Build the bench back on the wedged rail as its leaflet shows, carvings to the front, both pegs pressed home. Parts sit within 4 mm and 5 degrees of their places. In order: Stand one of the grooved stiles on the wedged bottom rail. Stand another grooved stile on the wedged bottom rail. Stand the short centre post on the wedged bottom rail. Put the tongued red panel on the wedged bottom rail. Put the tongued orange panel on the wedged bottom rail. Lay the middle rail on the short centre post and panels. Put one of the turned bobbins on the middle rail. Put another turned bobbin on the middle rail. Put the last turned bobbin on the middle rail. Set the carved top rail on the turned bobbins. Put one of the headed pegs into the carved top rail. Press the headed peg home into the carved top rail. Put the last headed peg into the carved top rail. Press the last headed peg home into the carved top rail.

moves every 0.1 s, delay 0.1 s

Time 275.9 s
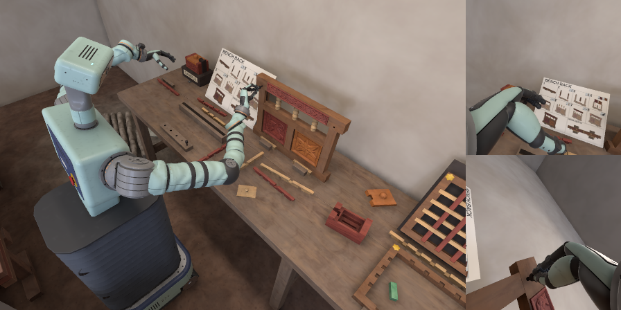C546 R526675519574499567467413536000t512535604i520540605m505542605e494684408 L425666560579557480476500403069t512502605i520420606m505419605e317671532

R506499503
R506499504t501507498i499499500m500498500
R507499504t502512496i499497499m500497499
R509499505500501500500t502515495i498496498m500496499
R510500506
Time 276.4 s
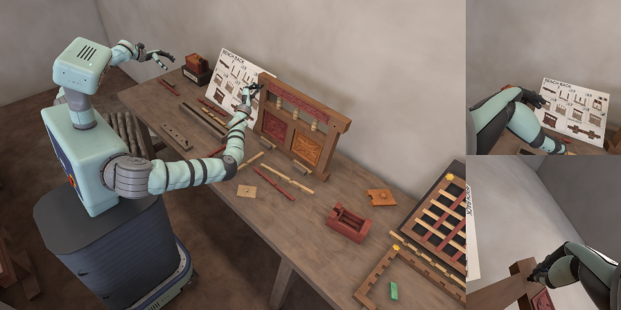C546 R528674521574499567466413536000t512535604i520540605m505541603e493683411 L424665559580557480476500403069t512502605i520420606m505419605e317671532

R509499506
R506498503i498493497
Rt501508497m500498499
R502499499t500505498i499495498m500499500
R499499497500500500500
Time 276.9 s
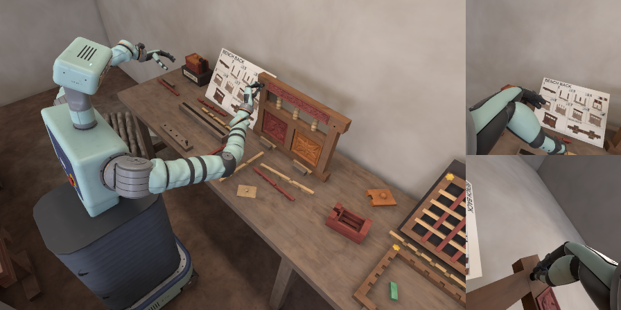C546 R531675523575499566467413537000t513538604i520542605m505540604e492682414 L425665560580557480476500403069t512502605i520420606m505419605e317671532

R496498495
R493498492t501507497m500498499
R488498489t501508496
R486498486t501509496i498495498m500497498
R486497486t501510496i498494498e505503488
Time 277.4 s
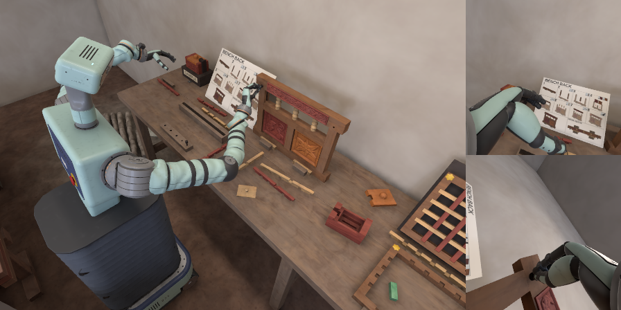C546 R528675521575500566467413537000t513537604i520542605m505541605e494684409 L425666560579557480476500403069t512502605i520420606m505419605e317671532

R488498488t501511496m499496498
R493499493t501512496
R497498497i498493497
R499498498
Rt502510496i498495498
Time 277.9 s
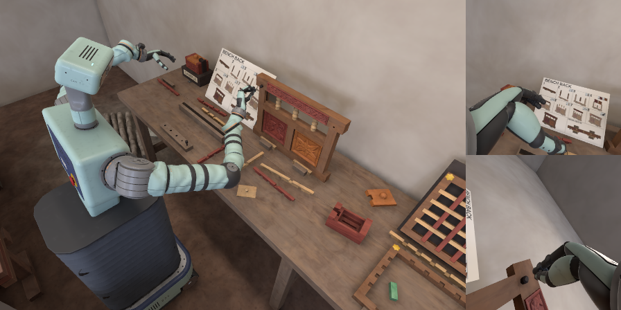C546 R523675516575499566467413537000t512538604i520541605m504541604e496686404 L425666560579557480476500403069t512502605i520420606m505419605e317671532

Rt501503499i499498499m501499500
Rt501501499i499499499m501500500
Ri499498499
Rt500502499
R499498498
R497498496
R494499494t500502499i500498500
R489500491499500501500t500497500i501503501m500504501
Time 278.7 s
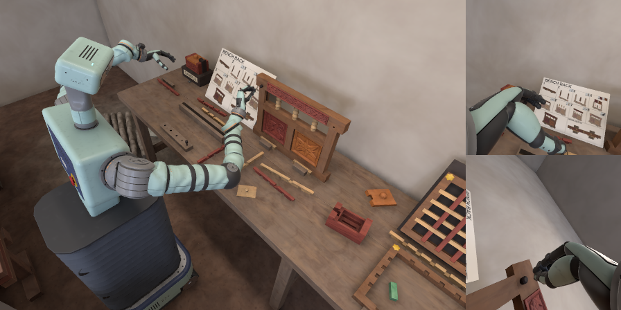C546 R522675516575499566467413537000t513536604i520542605m505542605e496686404 L425666560579557480476500403069t512502605i520420606m505419605e317671532

R484501489497499503500t499487501i502512501m500513501
R478506489494499506500t499481500i501517500m500520501
R473510491491499509500t500484501i499515500m500515500
R471513493489499511500t501491500i499510499e501501493
R469515495487498513500i499505499
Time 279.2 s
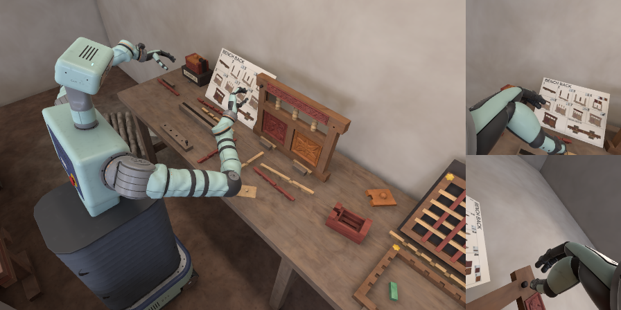C546 R512678511574512567474414545025t512521604i521557606m505559606e496690397 L425666560579557480476500403069t512502605i520420606m505419605e317671532

R468516496486498514500t500499500
R467517495485498514500i499501500
R466517495485498515500e500498506
R465518495485498515500e499497510
R465519496484498516500
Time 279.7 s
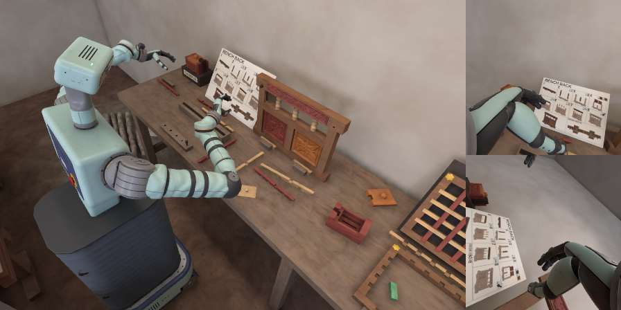C546 R494689508564548561493425566032t513517605i520562605m505562605e496689397 L425666560579557480476500403069t512502605i520420606m505419605e317671532

R465518496484498516500
R465518496484498516500
R465519495483498516500e492502517
R463520495483498517500e491501519
R462521496483498517500
